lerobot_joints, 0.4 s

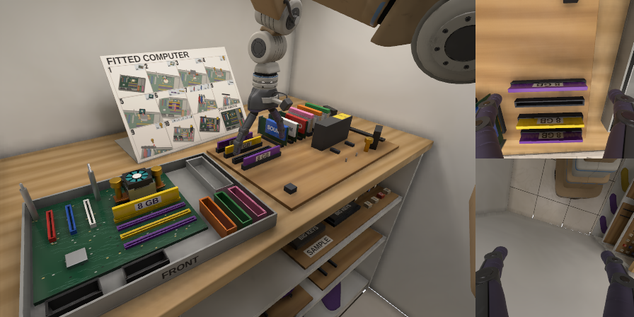R joints 153 4 -145 69 -85 71 35, 405 -243 379, 0 0 -100, 0 100 0, 126, tips 0 -74 146, 0 74 147. L joints 20 114 -48 103 -57 16 80, 187 623 75, 0 0 -100, -97 23 0, 126, tips 0 81 142, 0 -81 143. Torso joints 480. Base. Camera -356 288 378, 70 53 -49, 61 -79 2
{"right_j1.pos": 152.6, "right_j2.pos": 3.8, "right_j3.pos": -145.3, "right_j4.pos": 69.0, "right_j5.pos": -85.0, "right_j6.pos": 71.1, "right_j7.pos": 35.3, "right_grip.pos": 100, "right_thumb_x.pos": 0.0, "right_thumb_y.pos": -74.4, "right_thumb_z.pos": 146.1, "right_index_x.pos": 0.0, "right_index_y.pos": 73.6, "right_index_z.pos": 146.7, "left_j1.pos": 19.5, "left_j2.pos": 114.2, "left_j3.pos": -48.3, "left_j4.pos": 102.8, "left_j5.pos": -57.4, "left_j6.pos": 16.4, "left_j7.pos": 80.4, "left_grip.pos": 100, "left_thumb_x.pos": 0.0, "left_thumb_y.pos": 81.2, "left_thumb_z.pos": 142.1, "left_index_x.pos": 0.0, "left_index_y.pos": -81.1, "left_index_z.pos": 142.5, "t1.pos": 479.6, "forward.pos": 0.0, "left.pos": 0.0, "turn_left.pos": 0.0}

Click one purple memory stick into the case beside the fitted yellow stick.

{"right_j1.pos": 152.6, "right_j2.pos": 3.9, "right_j3.pos": -145.3, "right_j4.pos": 69.1, "right_j5.pos": -85.0, "right_j6.pos": 71.1, "right_j7.pos": 35.2, "right_grip.pos": 100, "right_thumb_x.pos": 0.0, "right_thumb_y.pos": -74.4, "right_thumb_z.pos": 146.1, "right_index_x.pos": 0.0, "right_index_y.pos": 73.6, "right_index_z.pos": 146.7, "left_j1.pos": 17.8, "left_j2.pos": 111.8, "left_j3.pos": -45.4, "left_j4.pos": 101.4, "left_j5.pos": -58.5, "left_j6.pos": 15.1, "left_j7.pos": 80.7, "left_grip.pos": 100, "left_thumb_x.pos": 0.0, "left_thumb_y.pos": 81.3, "left_thumb_z.pos": 142.1, "left_index_x.pos": 0.0, "left_index_y.pos": -81.4, "left_index_z.pos": 142.4, "t1.pos": 479.7, "forward.pos": 0.0, "left.pos": 0.0, "turn_left.pos": 0.0}
